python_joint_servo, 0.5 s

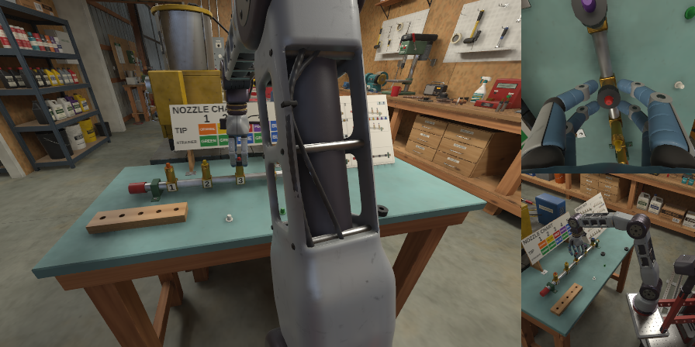R joints 31 18 91 0 71 -167, 781 -274 99, 0 1 -100, -72 69 1, 27, tips 18 -21 147, 18 22 146, -18 22 147, -18 -22 147. Torso joints 225. Base. Head -47 27. Camera 312 123 366, 61 -65 -46, -73 -68 0
arm.servo_j([0.539, 0.315, 1.592, 0.003, 1.240, -2.913])
arm.gripper.move(0.027)
arm.move_thumb(0.018, -0.021, 0.147)
arm.move_index(0.018, 0.022, 0.146)
arm.move_middle(-0.018, 0.022, 0.147)
arm.move_ring(-0.018, -0.022, 0.147)
torso.move(0.225)
base.move(0.000, 0.000, 0.000)
head.move(-0.818, 0.480)

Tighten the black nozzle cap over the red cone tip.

arm.servo_j([0.539, 0.315, 1.592, 0.003, 1.240, -2.872])
arm.gripper.move(0.015)
arm.move_thumb(0.018, -0.015, 0.147)
arm.move_index(0.018, 0.015, 0.146)
arm.move_middle(-0.018, 0.015, 0.147)
arm.move_ring(-0.018, -0.015, 0.147)
